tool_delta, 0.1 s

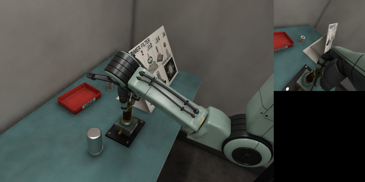R 7 487 524, 0 100 0, 33 0 94, 26, tips 19 32 148, 31 77 150, 8 77 150, -13 48 79. Camera 636, 5 63 78, 100 -9 0

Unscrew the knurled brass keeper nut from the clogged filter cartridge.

R500500500500500494494t501506499i500498499m500497499r500500500
